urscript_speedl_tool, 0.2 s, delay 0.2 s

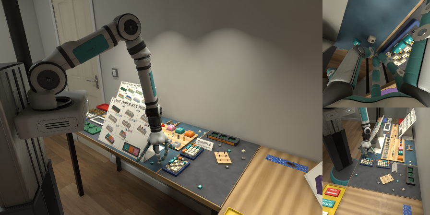R -19 597 874, 11 98 -18, 51 -21 -83, 10, tips 0 -13 147, 113 -37 129, 8 10 147, -8 10 146, -112 -36 130. Base. Camera 644, -1 34 94, 100 2 0

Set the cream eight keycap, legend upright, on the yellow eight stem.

speedl(in_tool([0.004, -0.037, 0.002, 0.38, 0.03, -0.25]), a=5)
rq_move(194)
set_thumb([0.000, -0.033, 0.000])
set_index([0.000, 0.000, 0.000])
set_middle([0.020, 0.027, -0.001])
set_ring([-0.020, 0.030, 0.000])
set_little([0.000, 0.000, 0.000])
set_base([0.000, 0.000, 0.00])
